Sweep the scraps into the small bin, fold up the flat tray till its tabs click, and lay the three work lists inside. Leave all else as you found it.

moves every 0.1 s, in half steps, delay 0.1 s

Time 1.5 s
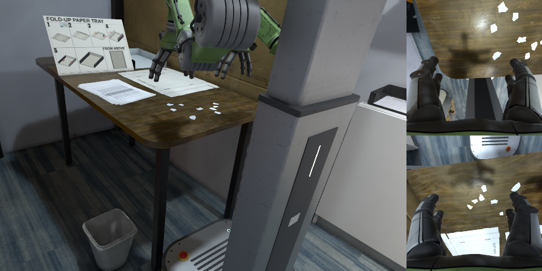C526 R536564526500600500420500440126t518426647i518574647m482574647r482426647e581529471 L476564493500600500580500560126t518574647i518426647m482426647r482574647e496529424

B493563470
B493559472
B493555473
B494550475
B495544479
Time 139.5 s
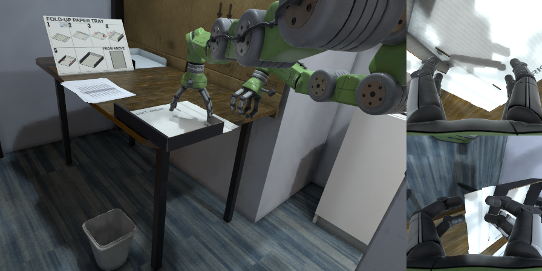C526 R547595498462585463440447440036t519474631i518526630m482526631r482474630e601545450 L499597498501600499402501518126t518574647i518426647m482426647r482573647e521520425

L455508449e486564454
L454506447e483554456
L461512455e485536468
L472526468e489522481
L484534482e492514491
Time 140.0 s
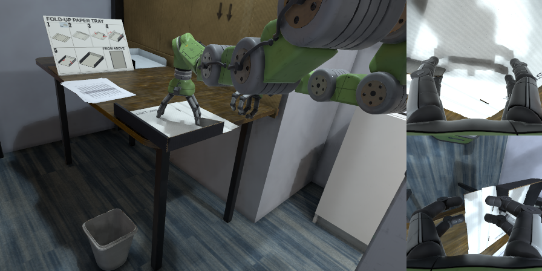C526 R547595497462585463440447440036t519474631i518526630m482526631r482474630e601545450 L488601487500600500402500518126t518574647i518426647m482426647r482573647e517535415

L491536489
L495534488m500501500
Li500503501m500503501r500502499
hold
Li500505502m500504501
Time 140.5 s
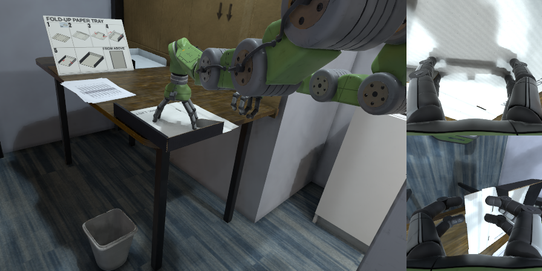C526 R547595497462585463440447440036t519474631i518526630m482526631r482474630e601545450 L486604486499600501402499518126t518573647i518423645m482423646r482573647e516535415

Lt500501500m500505502
Li500506503m500506502r500503499
Lt500502500i500507503
R496500501 Li500508503m500507503
Lt500502499i500508503m500507503
Li500509503m500508503
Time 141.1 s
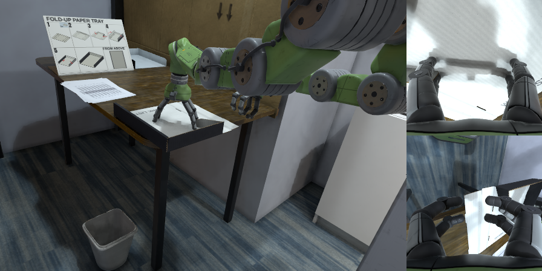C526 R547595497462585463440447440036t519474631i518526630m482526631r482474630e601545450 L486604486499600501402499518126t518574647i518423645m482424645r482574646e516535415

Lm500508503
Li500509504m500508504
R496504498 Li500510504m500509504
R496518495
R496532493 Li500511504
R495546488500502500500 Lm500510504
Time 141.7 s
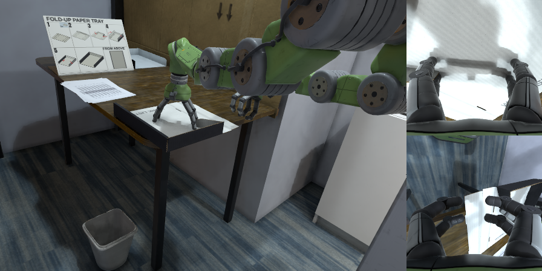C526 R547597497462585463440447440036t519474631i518526630m482526631r482474630e601546450 L486604486500600501402500518126t518575646i518424646m482424646r482575646e516535415

R494552487
R488548484500502500500 Lt501500500i500512504
R483538480 Li500512505m500511504
R475522474 Lt501500501r500500501
R469504471 Li500512505
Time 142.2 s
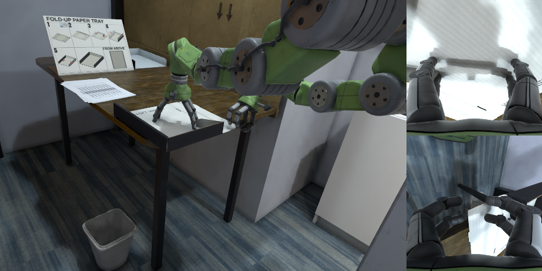C526 R544609492462585463439447441036t519474631i518526630m482526631r482474630e601552447 L486604486500600501402500518126t519575646i518424646m482425646r482575646e516535415

R475480477 Lt500499501
R484462488e498492491 Li500513504m500511503r500499500
R488452492e499486496
R488448492e497484497
R484448488r500503499e497482497 Lm500511504
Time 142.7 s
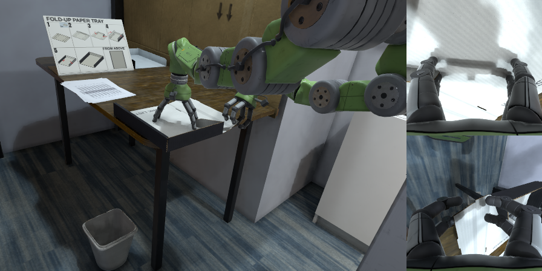C526 R540601488461585463439447441036t519474631i518526630m482526631r482471632e600552444 L486604486500600500402500518126t519575647i518425646m482425646r482575646e516535415

R478450484r500505498e496478495 Li500514504r500498500e502520493
R474454480r500506498 Lt500498500m500512504
R471458475r500507497
R467462471r500508497 Lr500498501
R465470469r500509496 Li500515505
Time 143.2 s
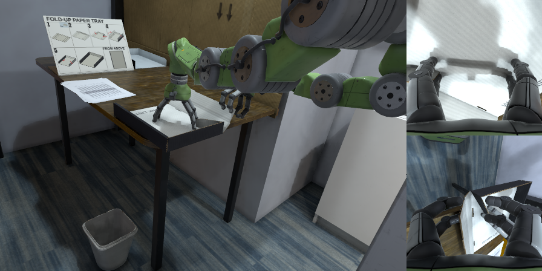C526 R534589483461585463439447441036t519474631i518526630m482526631r482470632e599547442 L486604486500600501402500518126t518575646i518425646m482425646r482575646e516535415

R461476468500500500500
R459482464502500499500r500508497
R461492465506500495500r500508497 Lt500497502m500513505r500497502
R463502466508500491500 Li500516506
R464510468511500488500 Lt500496502
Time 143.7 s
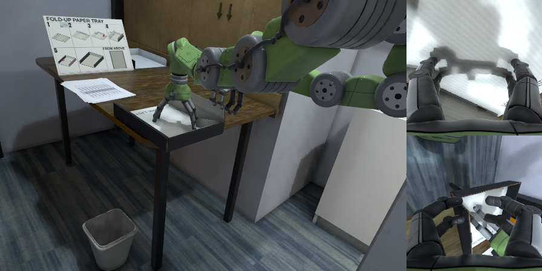C526 R525584474464587466437450440036t519474631i518526630m482526631r482475629e597545439 L486604486500600501402500518126t518575646i518425646m482425646r482575646e516535415

R469510474511500488500r500505499
R493494495 Lm500513504r500496501
R517472522499498498500r500506500 L499534490
R529468552495498504500 Lt500495502
R525476574494500505500r500503500 L499530490r500495502
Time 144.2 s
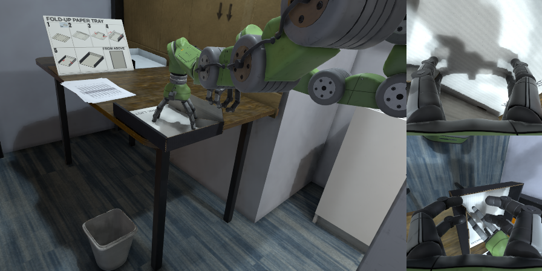C526 R524581474469590471435457438036t519474631i518526630m482526631r482477629e594543438 L486604486500600501402500519126t518575646i518426647m482426647r482575646e515535415

R512498596492500507500r500500501 L499512490
R499514609492500507500r500496501 L498486489
R494520612494500508500r500495501 L499444490t501495502m500510503
R495518607494500508500r500496501 L502410490500504500500t500499500i500507501m500502501r500499500
R500514601495502510500 L512424468499522498500t500503499i500491497m500492497r500502499
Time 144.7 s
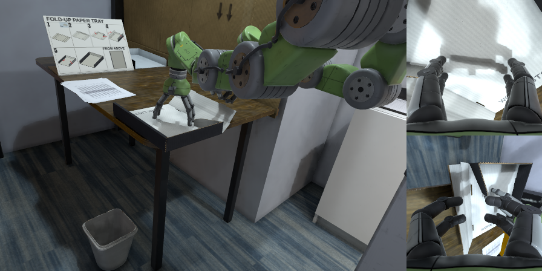C526 R524582501463585463438448441036t519474631i518526630m482526631r482476630e590538456 L485596485500600500402500518115t519570648i518439651m482437650r482571648e516536414

R501512589497502508500 L518462445495538494500i500487496m500489497r500503499
R501512568500502506500 L519488433492544491500t500503499i500488496m500491497r500503499
R498508547501502504500 L516498433492546491500
R498506523 L516504433492548491500i500497499
L517502435492548491500
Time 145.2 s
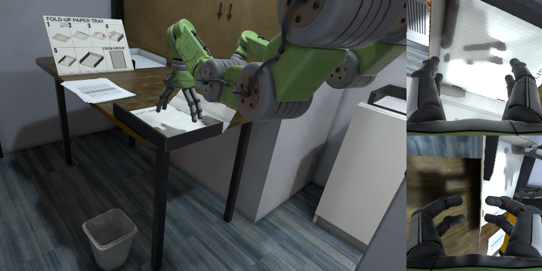C526 R524585520459581459441442444036t519474631i518526630m482526631r482474630e585531475 L490589471505600495414506551126t519574647i518427647m482427647r482574647e518539405

L519500433492548491500
L517504435492548491500
L513518441492544491500
L506532452493540492500
L494552478495526494500
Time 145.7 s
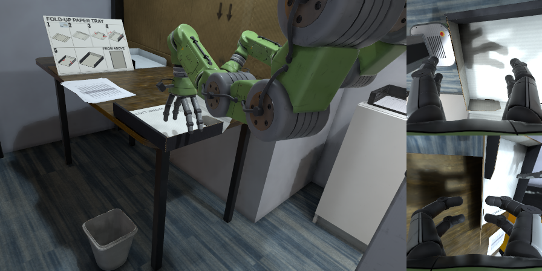C526 R524585520458582460441442443036t519474631i518526630m482526631r482474630e585531476 L494592455508599487443515581126t519574647i518426647m482426647r482574647e522544395

L487564503
L486556512
L492540507501500502500
L496540493497506500500
L494538490492512497500r500506499
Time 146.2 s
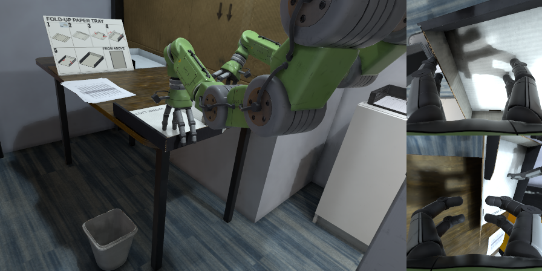C526 R525585519458582461441442443036t519474631i518526630m482526631r482474630e585531476 L491601456507599490450512586126t518574647i518426647m482426647r482570648e520551395

L489534491488518495500r500506499
L486532491485524495500
L485530489483528496500t500499500r500503499
L485528486485528495500r500500499
L488528489483524493500t500497501r500499500
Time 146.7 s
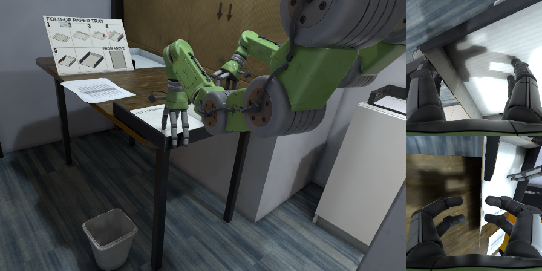C526 R524585520458582461441442443036t519474631i518526630m482526631r482474630e585531476 L488602454502599490468510594126t519576646i518423646m482426647r482578645e521554394

L491528489485520492500i500505502r500496502
L496528490486514493500t499494503i500506502r500494503
Lt499493503i500508503r500492503e492454512
L502526493t498491504i500509503r500490504
Lt498490504i500509504r500489505
R498502501 Lt498490504i500510504r500488505
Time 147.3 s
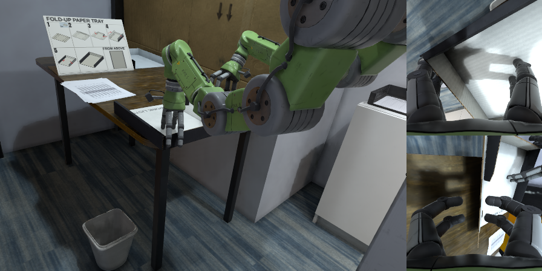C526 R524585520458582460441442443036t519474631i518526630m482526631r482474630e585531476 L486602454500599489477510597126t519578645i518422644m482426647r482580644e520555394

R500516503 Lt498489504i500510504r500487505
R504532505500502500500 Lt498488504i500511505r500486505
R508552506500506500500 Lt498488504i500512505r500485505
R507562508500508500500 Lt498487504i500513505r500485505
R488546492 Lt498487505i500515506r500484506
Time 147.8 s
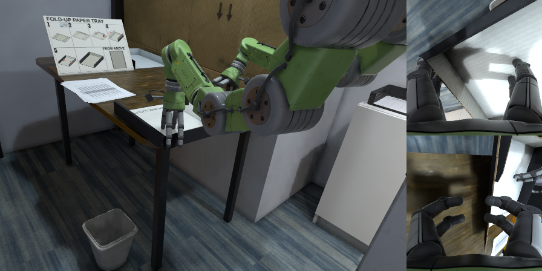C526 R526594521457582461440442445036t519474631i518526630m482526631r482474630e586534476 L486602454500599490477510597126t519577645i518421644m482426647r482579644e520555394

R468516472502502499500 Lt498486505i500516506r500483506
R457494463 Li500517506r500482506
R452490454 Lt498485505r500482506
R448492452i500501502 Li500517506r500481506
R451492455 Lt498484505i500516506
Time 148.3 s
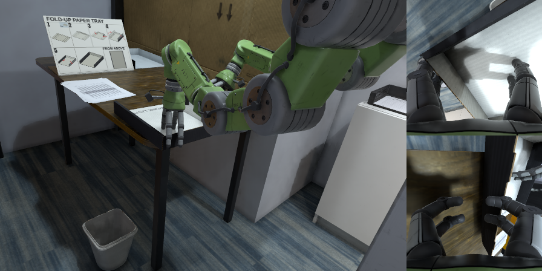C526 R518593515455581462440441446037t519474631i518527630m482527630r482474630e584537473 L486602454501599490477510597126t518577645i518424645m482426647r482578645e520554394

R453492458502500493500m500499501 Li500517506r500480506
R455494460508500491500i500497501 Lt498483505i500517507
R457498463514500485500m500498500 Li500518507r500480507
R463502466517500480500i500498500m500499500 Li500520508r500479507
R464514468520500474500 Lt499484505i500521508
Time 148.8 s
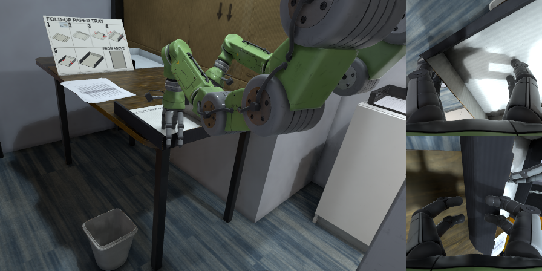C526 R507591505462587467435450443034t519474631i518524631m482525631r482474630e579538465 L486602454501599490477510597126t518575646i518422645m482426647r482576646e520555394

R465526469525500471500 Lt499484505i500522508
R472532477528500468500i500504502m500503502 Li500523508r500479507
R481536485528500468500i500506503m500505503 Li500524508r500479506
R491536492526500469500i500507503m500506503 Lt500485505i500524508r500479506
R497536497522500473500i500508503m500506503 Li500525508r500479506
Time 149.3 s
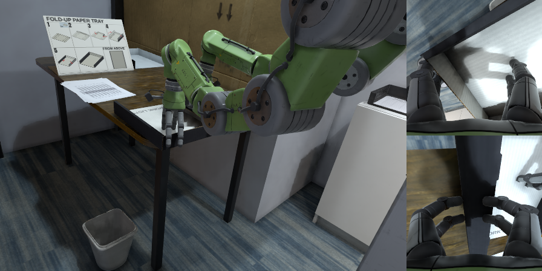C526 R502597501486598488426482435032t519474631i518522629m482523629r482474631e569537458 L486602454501600490477510597126t517573647i518423645m482426647r482575647e520554394

R500530500519500479500i500507503m500506503 Lt501486504
R503526500512500484500i500505503 Li500525508
R503520500508500491500 Li500526507r500479505
hold
Ri500501502 Lt501487503
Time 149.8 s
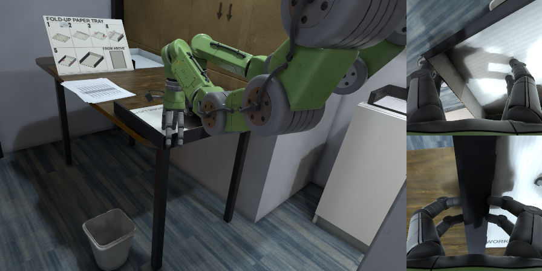C526 R502601501499600500425499434039t519474631i518529631m482528631r482474631e564537455 L486602454501599490478510597126t518573647i518425646m482426647r482574647e520554394

Rm500500501
Rt500504499i500495499m500495498r500505498
R503518500i500493498m500493497r500506498 Lt501489503r500481505
R504524502m500493497
R504526502 Lt501490503
R504528502m500496499 Lt501491503
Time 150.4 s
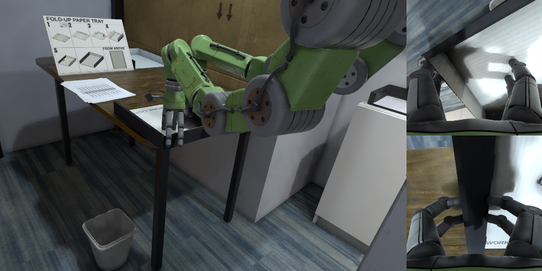C526 R503602501499600501425500434036t519476630i518528630m482527630r482476629e564538455 L486602454501600490478510597126t518572647i518427646m482426647r482573647e520554394

R504528502i500496499m500497500 Lr500482506
R504528502 Li500522507
R501526502i500499501 Lt501492503
R503524503 Lr500483505
R503520503499500498500 Lt501493502
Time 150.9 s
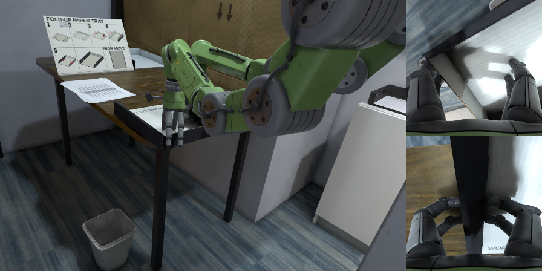C526 R503606501499600501425500434031t519477630i518524628m482524629r482477629e564539455 L486601454501600490478510597126t518572648i518427647m482426647r482573647e520554394

Rt500501499
R503512503 Lt501494502
R504510505 Li500521506r500483504
Rm500499501 Lt501495501r500484504
R504508505i500498500m500498500
